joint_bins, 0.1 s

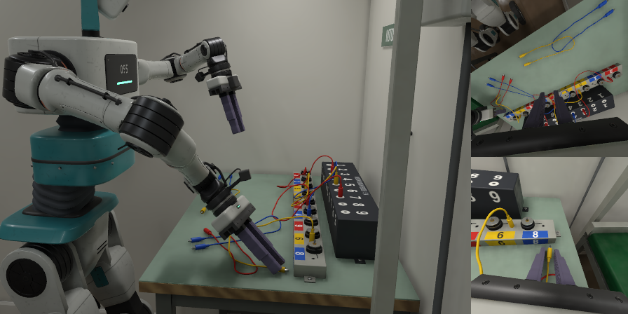R joints 79 26 -120 105 22 -76 -62, 534 -144 797, 69 -15 -71, -21 -98 0, 22. L joints 83 79 -67 132 89 -87 33, 397 287 1029, 32 -12 -94, 35 94 0, 22. Torso joints 377. Base. Camera 551 -1053 1251, -12 97 -22, 99 12 1

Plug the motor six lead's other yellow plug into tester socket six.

128 128 128 128 128 128 128 1 128 128 128 128 128 128 128 44 128 128 128 128
